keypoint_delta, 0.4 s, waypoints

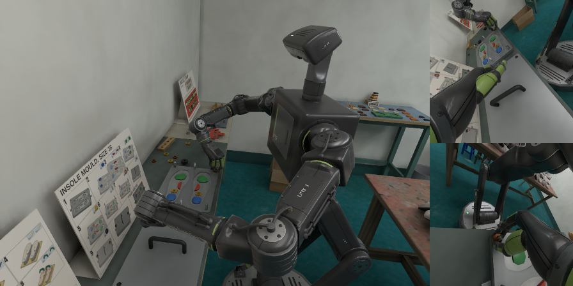R 39 661 1084, 0 100 0, 80 0 -60, 18, tips 15 28 125, 24 60 126, 6 61 125, -10 41 62, -22 40 57. L -102 617 610, 0 100 1, -12 1 -99, 0, tips 65 -95 79, 23 -80 105, 4 -84 111, -13 -78 106, -31 -68 91. Base. Camera 699, 2 44 90, 100 -5 0

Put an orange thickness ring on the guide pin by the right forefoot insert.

R500500500504499497497499503t500501499i500499500m500500500r500500500l500499501 L499500500502500500502500500t501499500i500501500m500499499r500500500l500500500 B500499500
